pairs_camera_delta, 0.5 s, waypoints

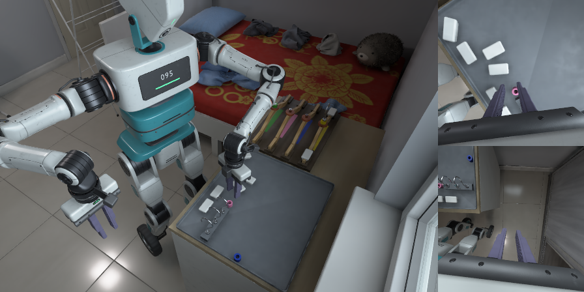R -310 230 832, 2 71 70, -62 56 -55, 26. L 56 174 1151, 2 71 71, 60 56 -57, 33. Base. Camera 1772, -2 -71 -70

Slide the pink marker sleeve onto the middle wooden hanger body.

R: position x=+0 y=+0 z=+0 rotation rx=+0.1 ry=+0.0 rz=+0.0 | L: position x=-17 y=+25 z=-13 rotation rx=-0.7 ry=+0.0 rz=+0.1 | base forward=+0 left=+0 turn_left=+0.0
